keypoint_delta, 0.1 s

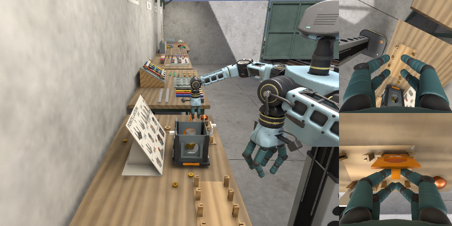R 167 582 1320, 5 100 0, 3 0 100, 13, tips 19 -14 131, 19 15 131, -19 5 131, -19 -6 130. L 257 379 510, 0 100 0, -94 0 -35, 22, tips 19 19 131, 19 -19 131, -19 -19 131, -19 19 131. Base. Camera 676, 0 39 92, 100 0 0

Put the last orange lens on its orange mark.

R500498500500500513499500487t500515493i500476488m500478486r500522487 L500500500496500499505500502t500500500i500500500m500500500r500501500 B500500500
